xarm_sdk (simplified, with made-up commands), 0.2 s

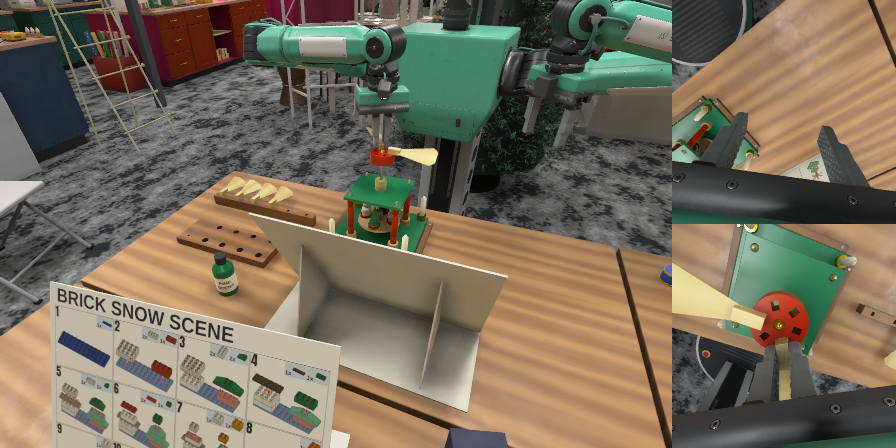R 483 -15 257, 1 1 -100, 61 -79 0, 11. L 411 311 312, 0 0 -100, 61 80 0, 70. Base. Camera 1243 337 606, -69 -44 -57, -52 85 -3
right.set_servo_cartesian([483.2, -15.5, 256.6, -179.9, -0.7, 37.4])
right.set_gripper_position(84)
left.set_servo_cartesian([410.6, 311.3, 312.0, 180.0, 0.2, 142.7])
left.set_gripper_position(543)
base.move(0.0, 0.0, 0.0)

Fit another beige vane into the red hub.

right.set_servo_cartesian([484.7, -16.3, 254.7, -180.0, 0.1, 38.4])
right.set_gripper_position(0)
left.set_servo_cartesian([412.0, 311.2, 312.0, 180.0, 0.2, 142.7])
base.move(0.1, 0.1, 0.0)
